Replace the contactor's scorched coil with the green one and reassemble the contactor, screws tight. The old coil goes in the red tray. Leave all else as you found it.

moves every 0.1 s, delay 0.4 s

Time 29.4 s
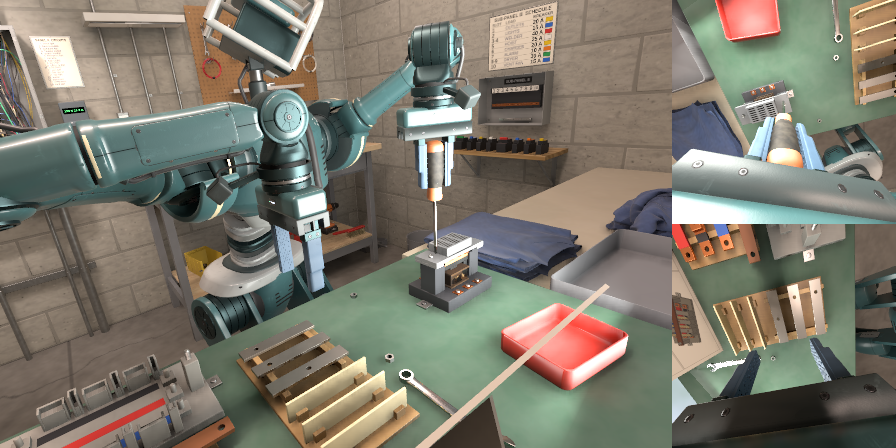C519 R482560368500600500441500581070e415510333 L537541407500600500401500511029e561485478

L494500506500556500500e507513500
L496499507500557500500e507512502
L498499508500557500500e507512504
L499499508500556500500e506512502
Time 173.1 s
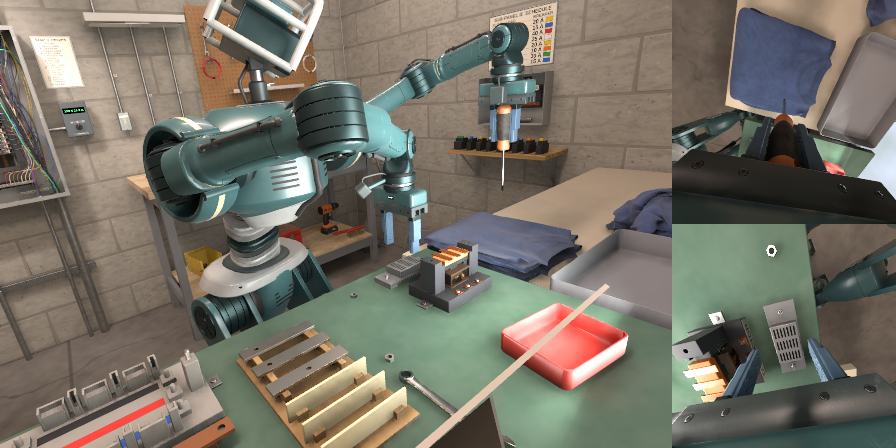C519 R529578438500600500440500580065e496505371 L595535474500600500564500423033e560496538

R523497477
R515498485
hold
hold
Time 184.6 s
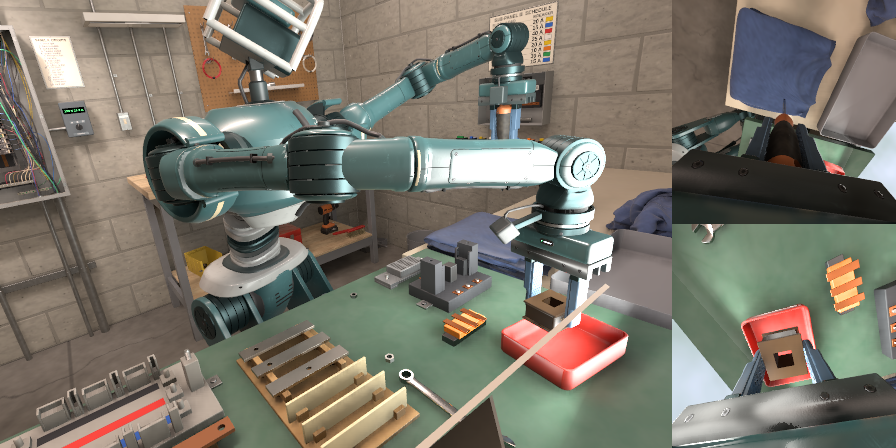C519 R569582366500600500456500590049e494520363 L595535474500600500564500423033e560496538

R500529499
R501526499
R500521500
R500514501
R500507500
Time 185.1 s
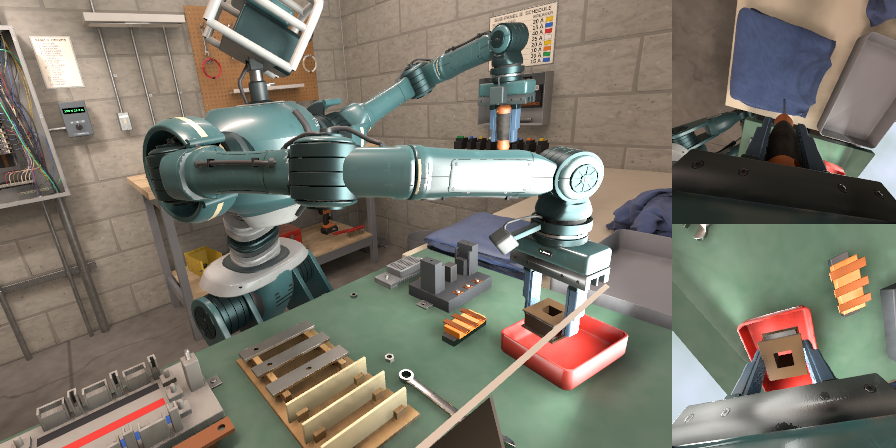C519 R569587366500600500456500590049e494523364 L595535474500600500564500423033e560496538

hold
hold
R500503500501499500513
hold
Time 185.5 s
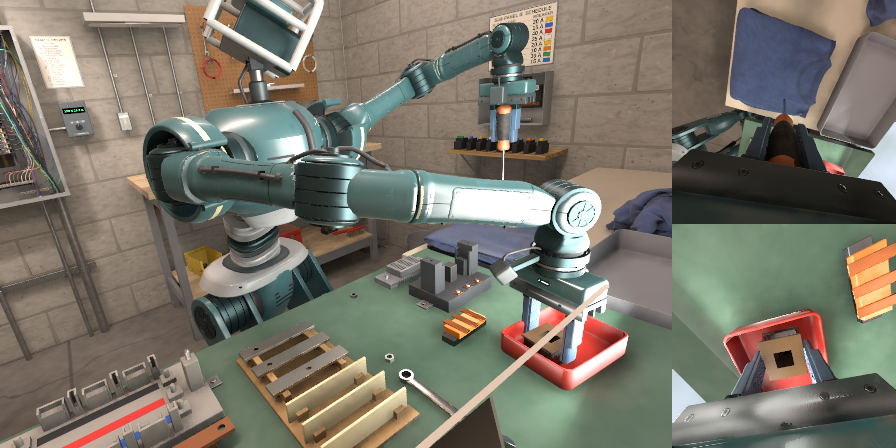C519 R569597366500600500457500590049e495528365 L595535474500600500564500423033e560496538

hold
hold
R499498500
R500488500
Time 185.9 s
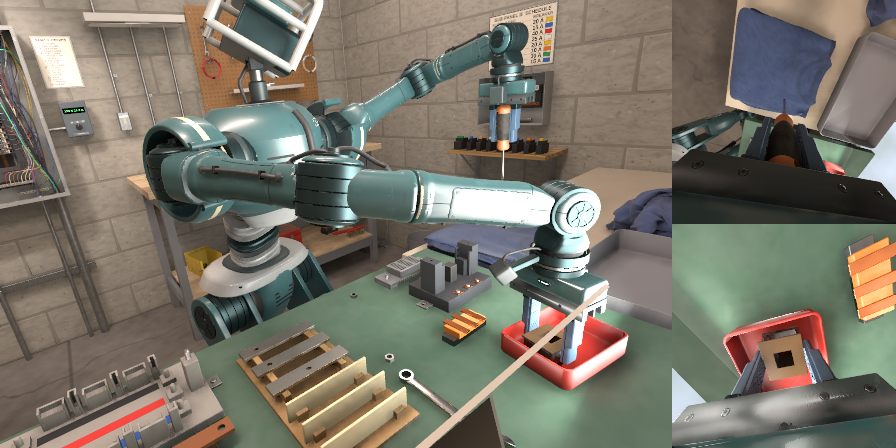C519 R569597366500600500456500590055e495528365 L595535474500600500564500423033e560497538

R500476500
R500465501
R498459504500500500504
R491461512
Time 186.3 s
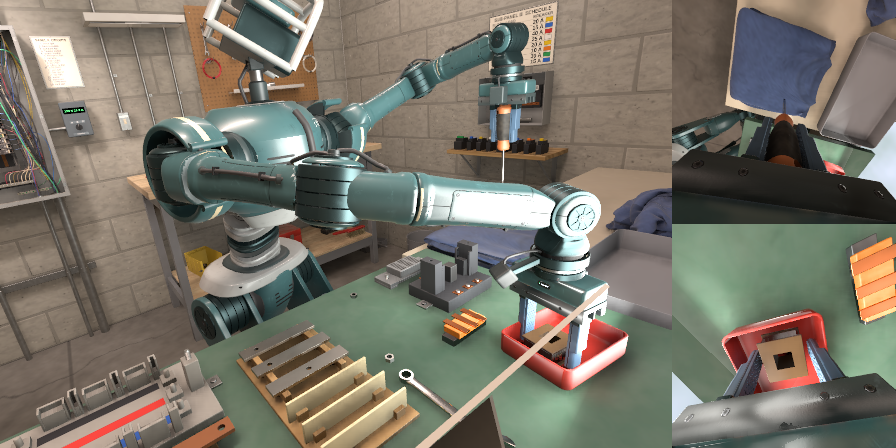C519 R569597366500600501456499590062e495527365 L595535474500600500564500423033e560496538

R482468522500499500500e485473485
R469481526500498500500
R458494524500498500500
R450500505500498501500
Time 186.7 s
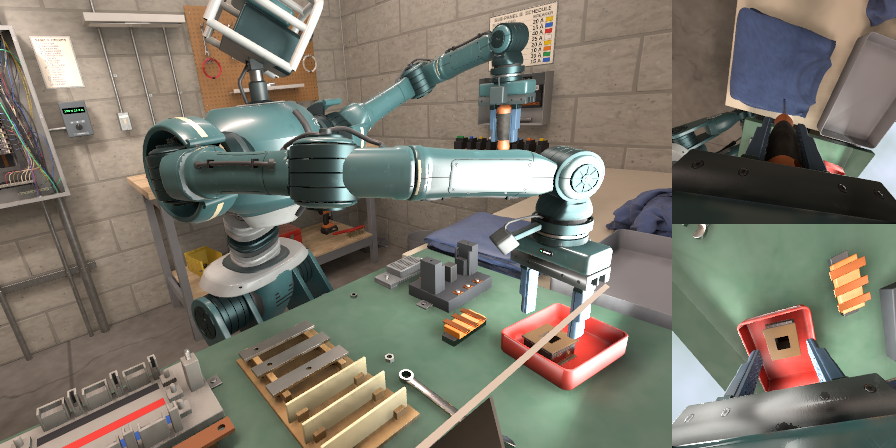C519 R569581367500600500456500590066e492518361 L595535474500600500564500423033e560496538

R447501482500498501500
R448501469501497500500
R449501465501497500500
R450501463500498501500
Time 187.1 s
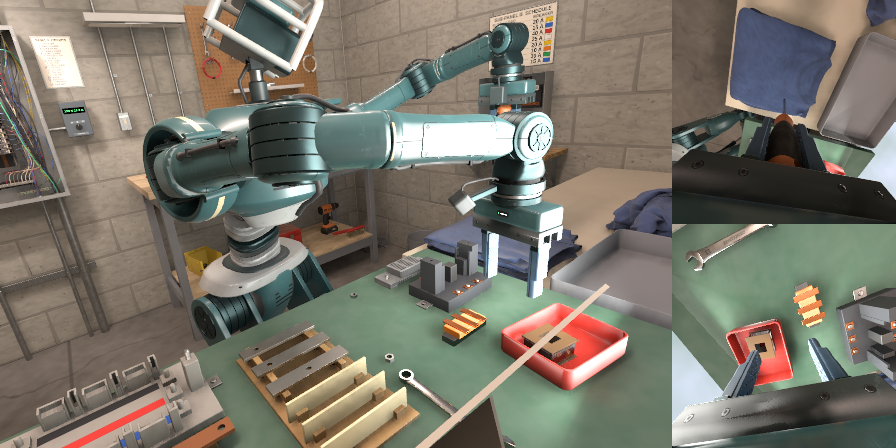C519 R553574377501600500453500588066e480510350 L595535474500600500564500423033e560496538

R451501464500498501500e447499483
R450501463500498501500
R450500463500498501500
R451501464500498501500
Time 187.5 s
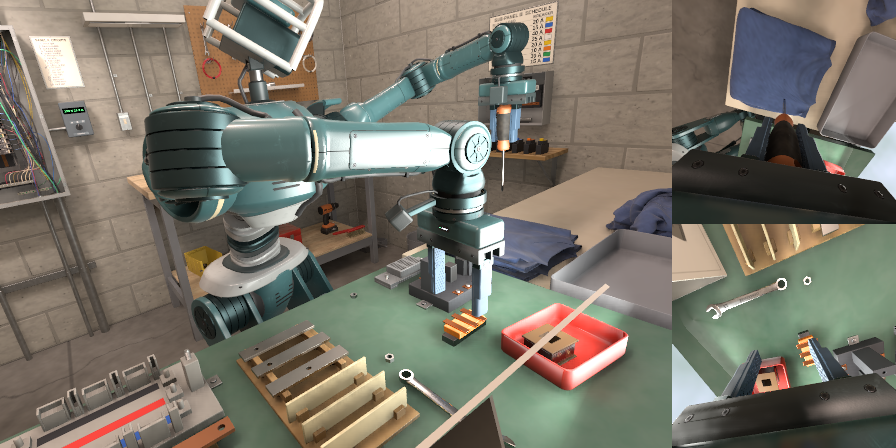C519 R531574363501600500450500587066e457510336 L595535474500600500564500423033e560496538

R451501464500497500500
R452500464500497500500
R451500464
R452500465500498501500
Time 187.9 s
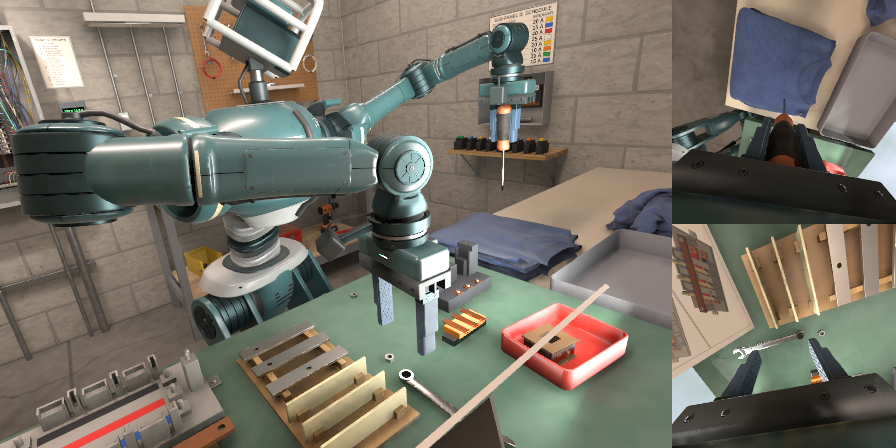C519 R509574346500600500448500585066e432512332 L595535474500600500564500423033e560497538

R452500464500497501500
R452500464500498500500
R451501464500498500500
R451501464500498500500
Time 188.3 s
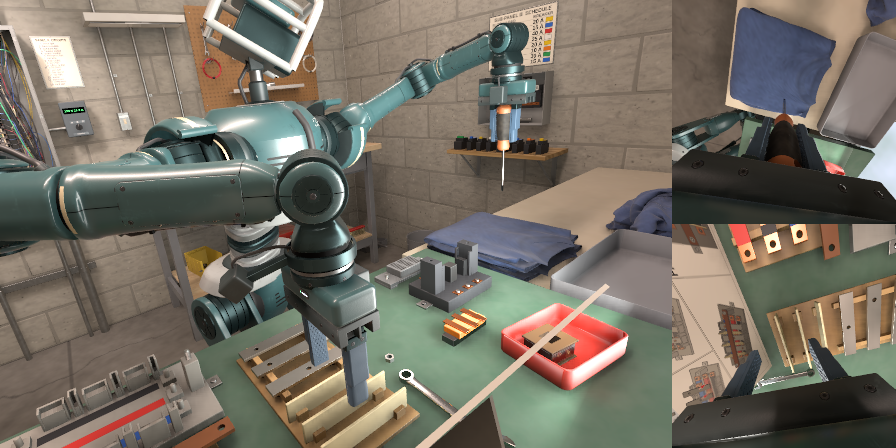C519 R488574329501600500445500583066e409518334 L595535474500600500564500423033e560497538

R452500464500498501500
R452500464500498501500
R452500464499498500500
R452501464499497500500
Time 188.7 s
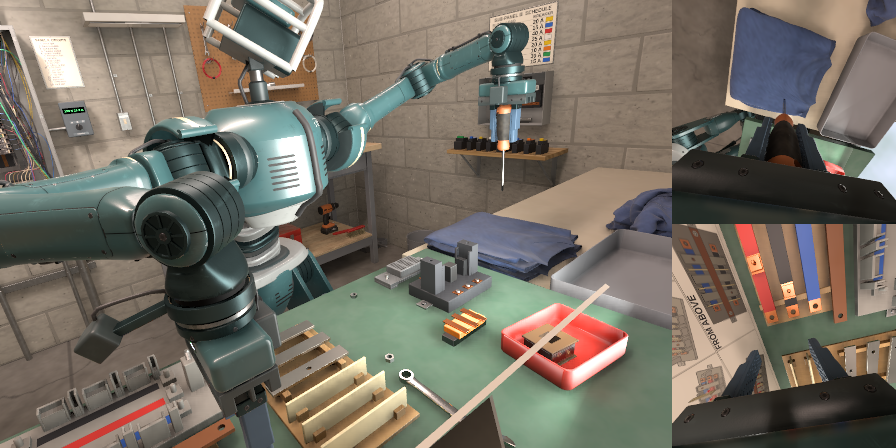C519 R466574313501600501442500581066e394523340 L595535474500600500564500423033e560497538

R451500463
R451500463500498500500
R453501464500497500500
R457508468
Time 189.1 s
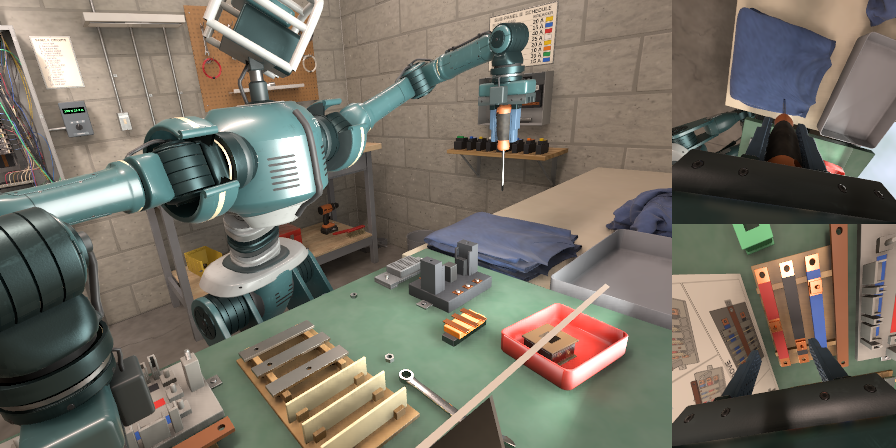C519 R445574296501600500439500579066e386525345 L595535474500600500564500423033e560497538

R464515472499498501500
R478522482
R493525493
R501516499
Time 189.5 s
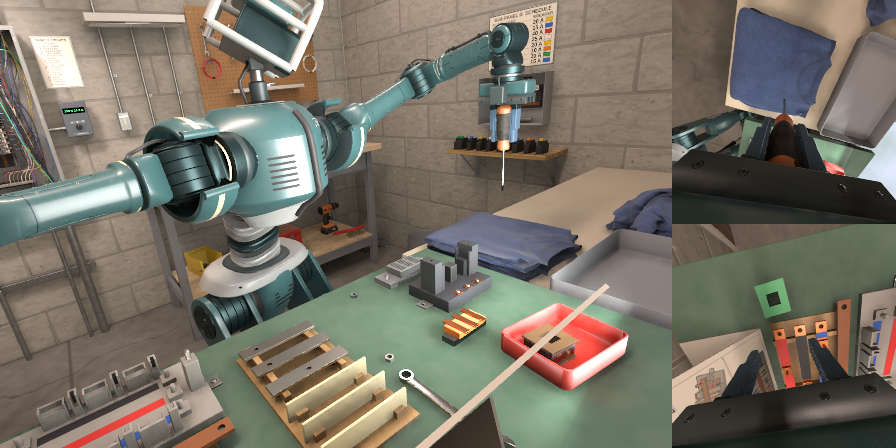C519 R423575280501600501436500577066e386525345 L595535474500600500564500423033e560497538

R502505500
hold
hold
hold
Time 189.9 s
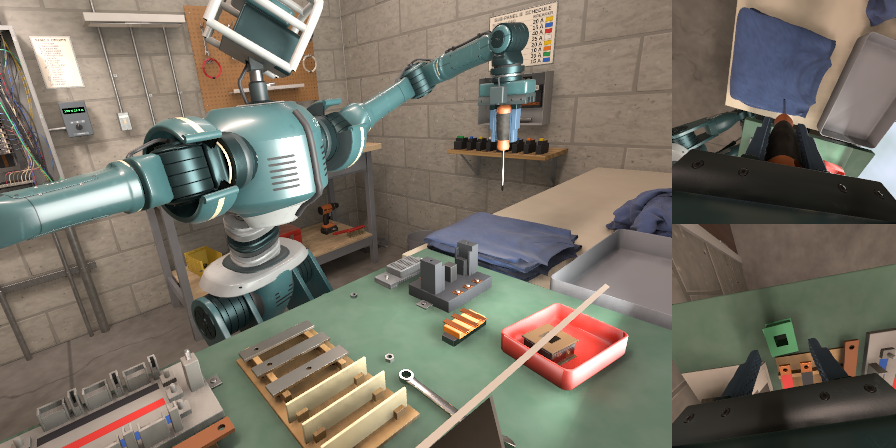C519 R415584273500600501435499576066e388525343 L595535474500600500564500423033e560497538

R500500500
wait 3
R501507499500499499500
R502515498500498499500
R502520498
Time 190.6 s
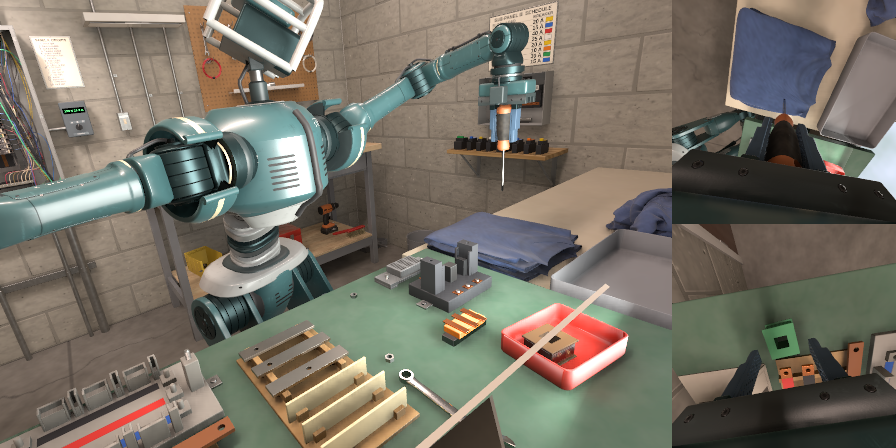C519 R416585273500600500435500576066e388525343 L595535474500600500564500423033e560497538

R501521499
R500519500
R500516500
R501510500
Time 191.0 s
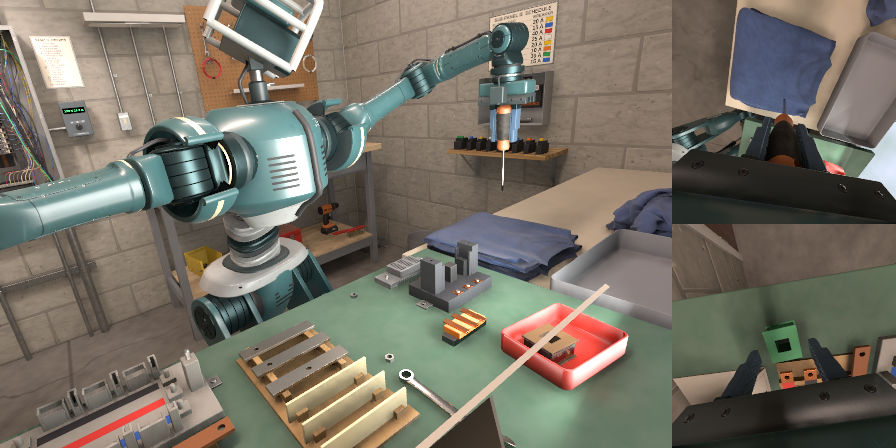C519 R416590273501600500434500575066e389525343 L595535474500600500564500423033e560497538

hold
hold
R499499500500500500460
R499499500500500500460
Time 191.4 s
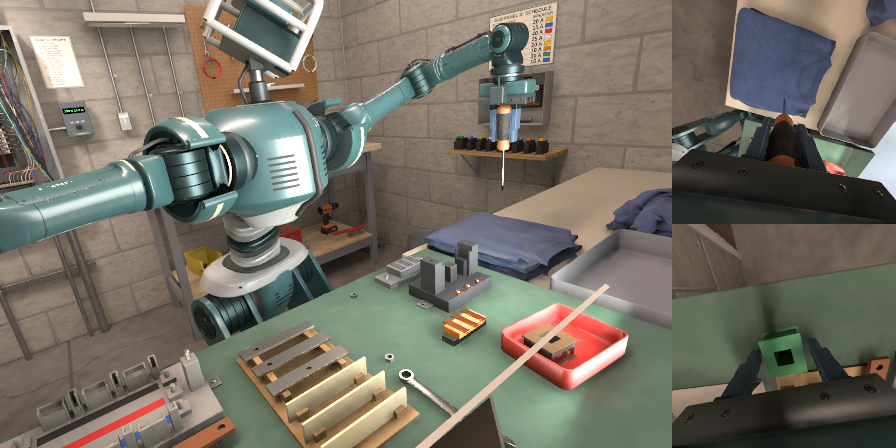C519 R416597273501600500434500575066e390526342 L595535474500600500564500423033e560497538

R500500500500500500460
R500500500500500500460
R500500500500500500460
R500500500500500500490
R500500500500500500490
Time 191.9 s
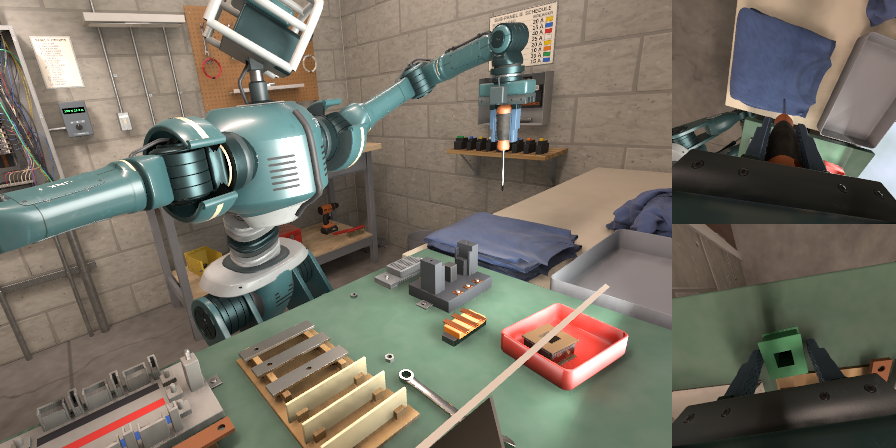C519 R416597273501600500434500575052e390526342 L595535474500600500564500423033e560497538

R500500500500500500490
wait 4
R500488500
R500475500
R501465501
R503459503
R510461511
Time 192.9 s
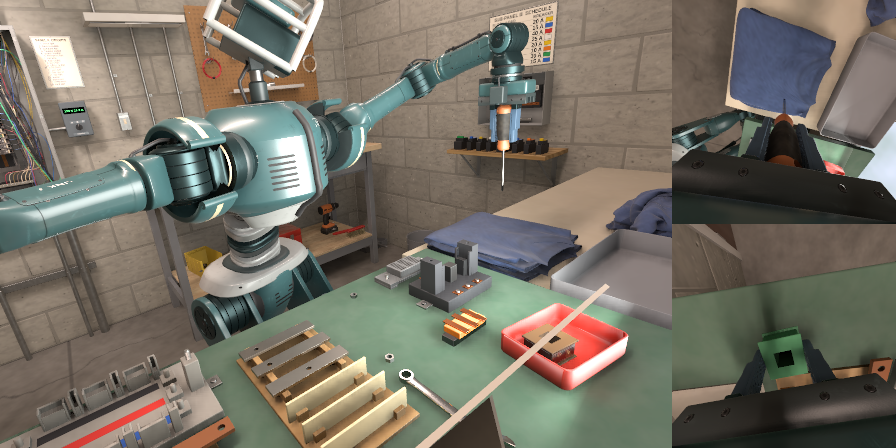C519 R416596273500600501434500575050e390526342 L595535474500600500564500423033e560497538

R519467521
R530480532
R538493541
R541499545500501500500
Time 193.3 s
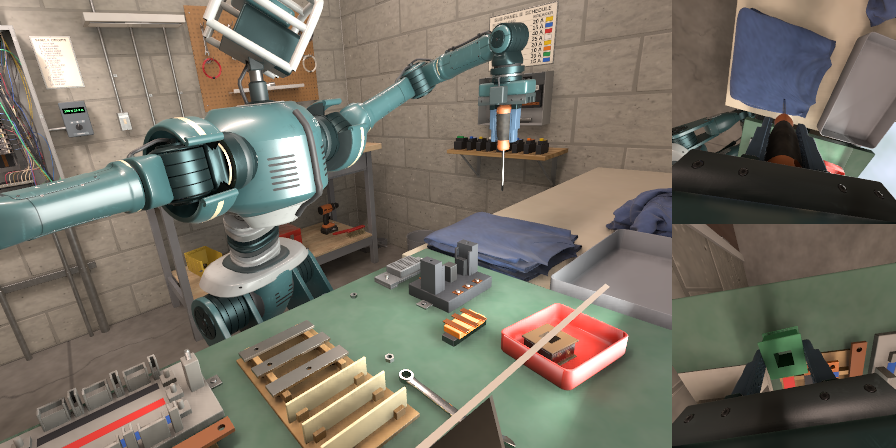C519 R417583273501600500434500575050e388525343 L595535474500600500564500423033e560497538

R542500545
R543500545501501500500
R543500545
R543501545501501500500
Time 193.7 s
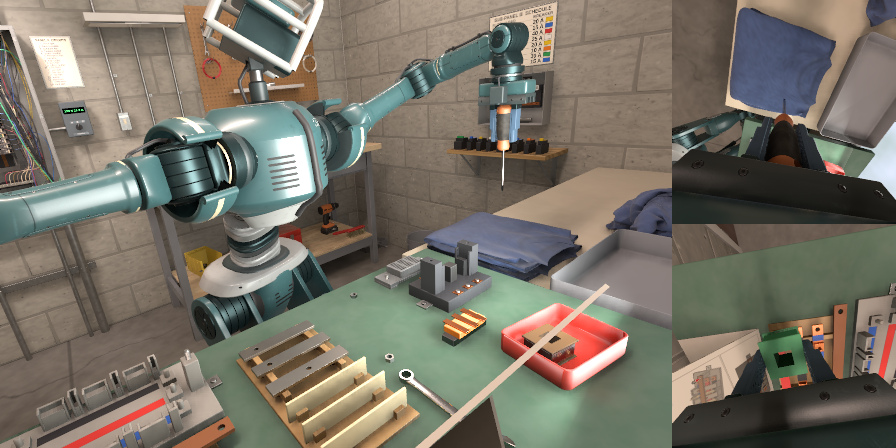C519 R431573289500600499434501575050e382525348 L595535474500600500564500423033e560496538

R542501545
R543500545501501500500
R543500545
R542500545501501500500e529493482 Le500500500
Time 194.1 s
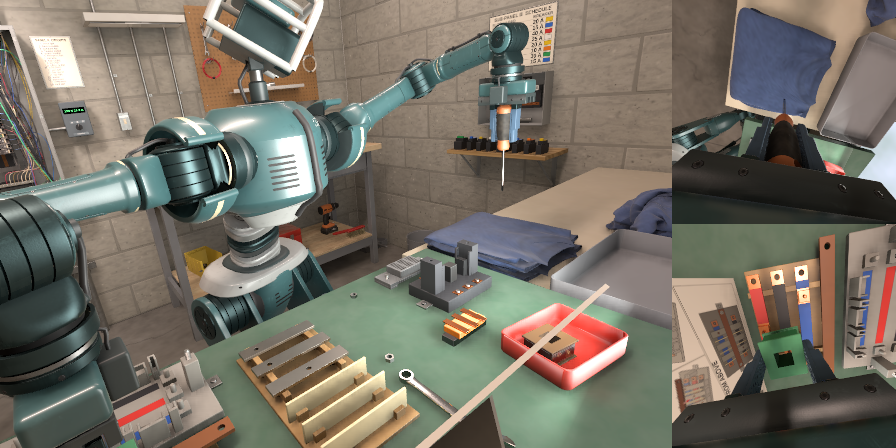C519 R450573310500600499435501576050e384525346 L595535474500600500564500423033e560496538

R542500544
R542499544500501499500
R542500545
R542499544500501500500
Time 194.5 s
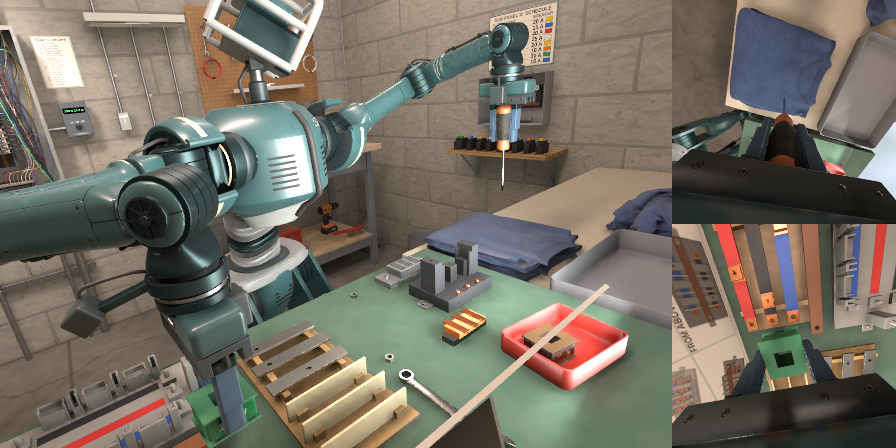C519 R468574330500600500436500577050e395523339 L595535474500600500564500423033e560496538

R542500544500501500500e556489489
R542500544e558489494
R542499544500501499500e560491499
R542499544e562492505
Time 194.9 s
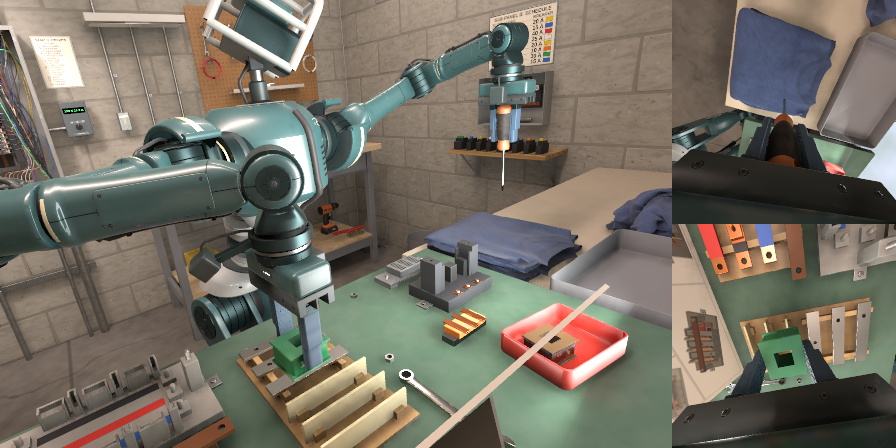C519 R486573351500600500437500578050e416519332 L595535474500600500564500423033e560496538

R543499544500501500500
R543499544500502500500
R542499544
R542499544
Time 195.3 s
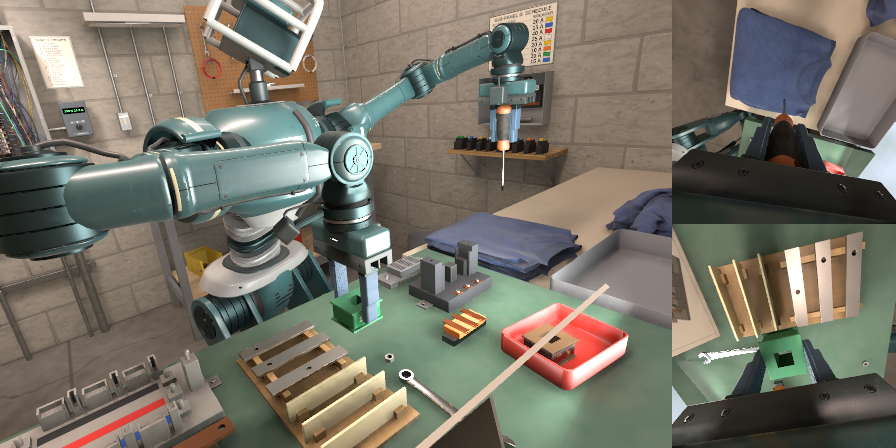C519 R505573371500600500438500579050e444515332 L595535474500600500564500423033e560497538

R543500544501501499500
R543500544e549496536
R542500543500501499500e545498539
R540502541e539501539
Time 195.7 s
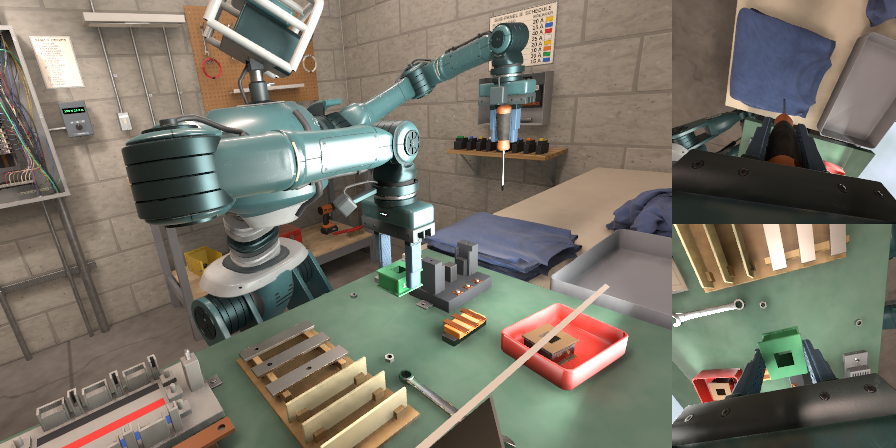C519 R523573391500600499440500580050e470514342 L595535474500600500564500423033e560497538

R534507535
R521515519
R507520504
R501514498
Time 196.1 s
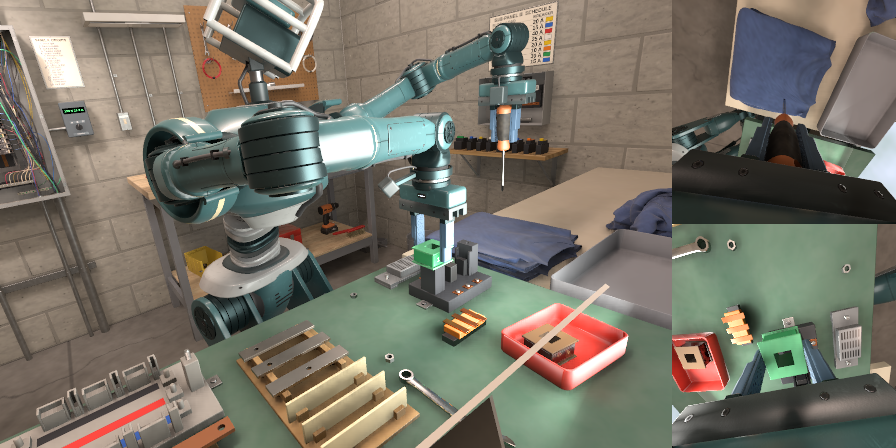C519 R541574412500600500441500581050e490514360 L595535474500600500564500423033e560497538

R500504498
R500500499
hold
hold
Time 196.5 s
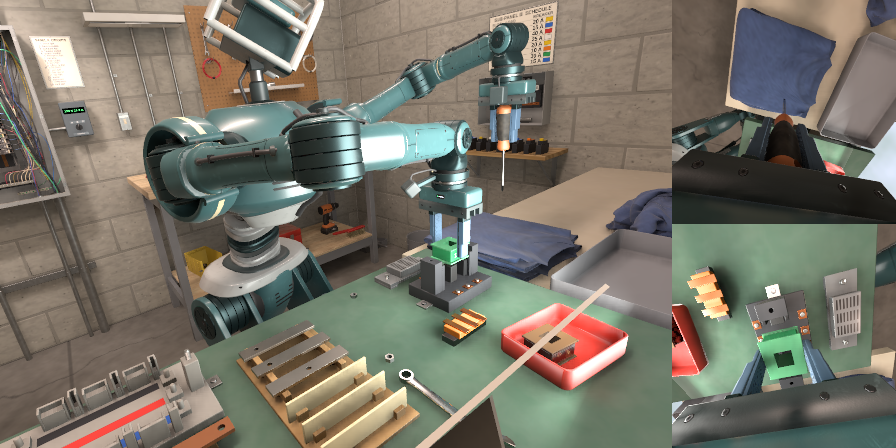C519 R548581419500600500441500581050e495517366 L595535474500600500564500423033e560497538

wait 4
R500503500500501500500
R500506501
R500510501
R500513500
R500515499
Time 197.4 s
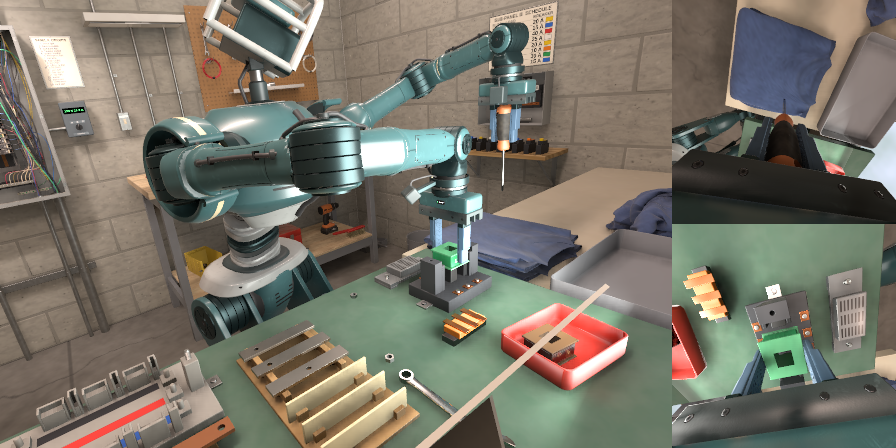C519 R548581419501600500441500581050e495518365 L595535474500600500564500423033e560497538

R500514500
R500511500
R500508500
R500504500
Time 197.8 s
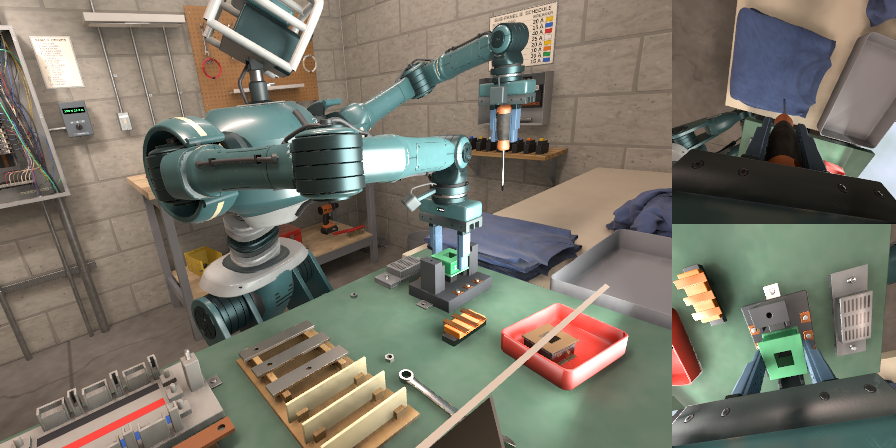C519 R548586419500600500442500581050e496520366 L595535474500600500564500423033e560497538

hold
hold
R500502500500500501512
hold
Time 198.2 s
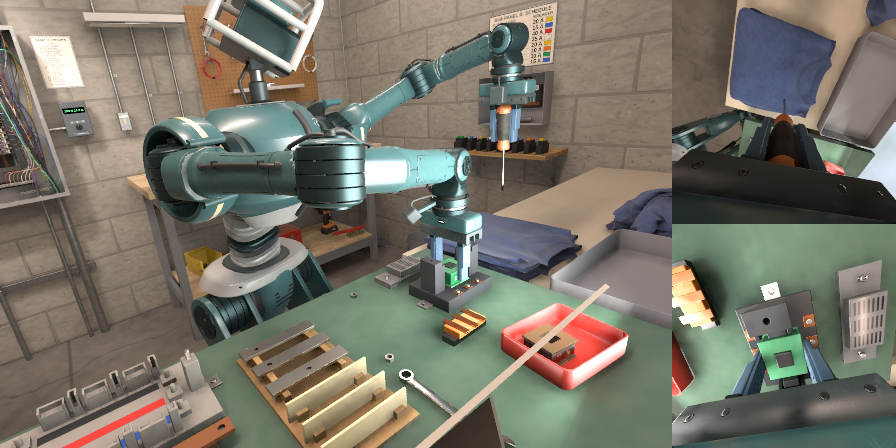C519 R548591419501600500441500581050e496523366 L595535474500600500564500423033e560497538

hold
R500500500
R499493500
R500482500
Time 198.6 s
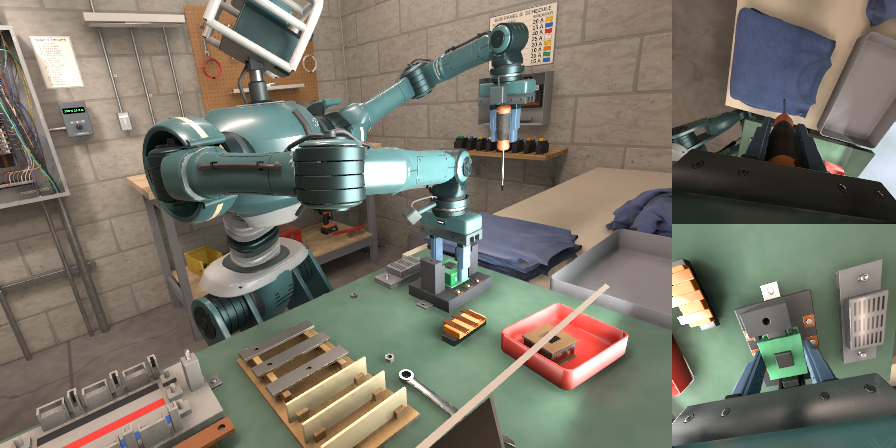C519 R548591419500600500441500581058e496523366 L595535474500600500564500423033e560497538

R500472497500500500504
R498465493
R497468481
R495479463
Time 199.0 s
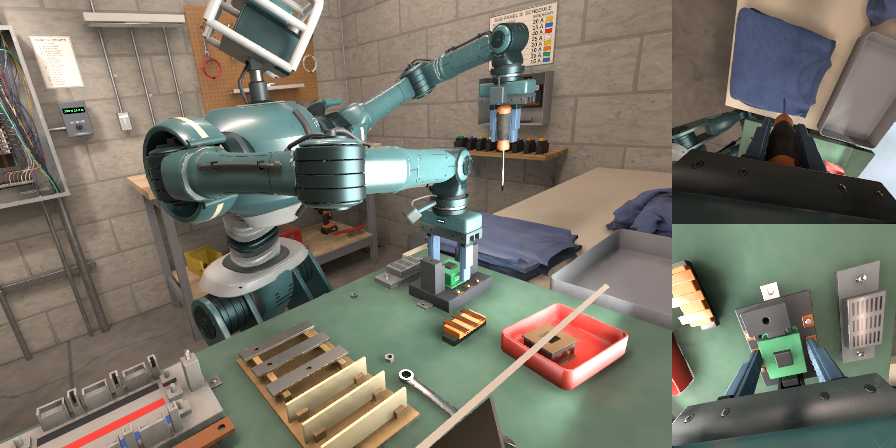C519 R548588419500600500441500581062e496521366 L595535474500600500564500423033e560497538

R493490450
R493497444500499501500
R493506448
R494517458
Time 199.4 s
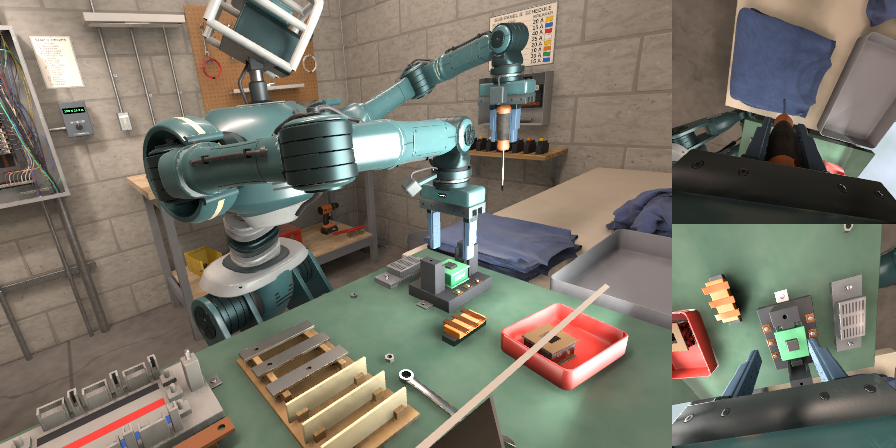C519 R548576413500600500441500581066e493516363 L595535474500600500564500423033e560497538

R496524472500500500500
R499526487
R500520497
R500509500
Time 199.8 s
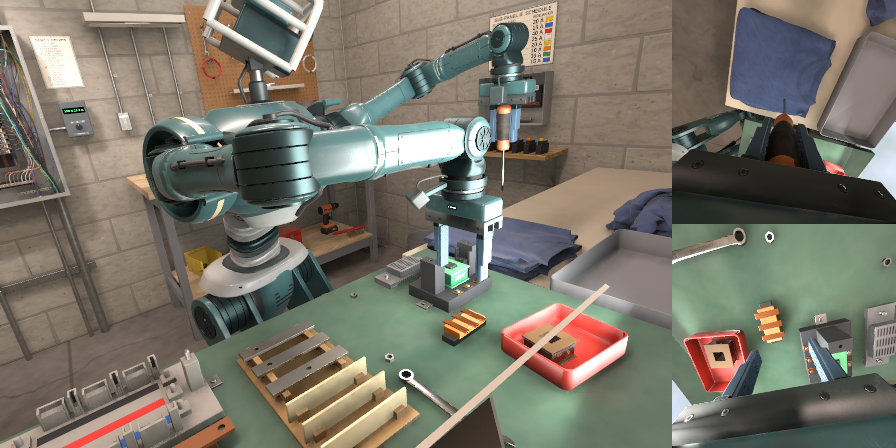C519 R545578388499600500441499581066e480517349 L595535474500600500564500423033e560497538

R500502501
hold
hold
hold
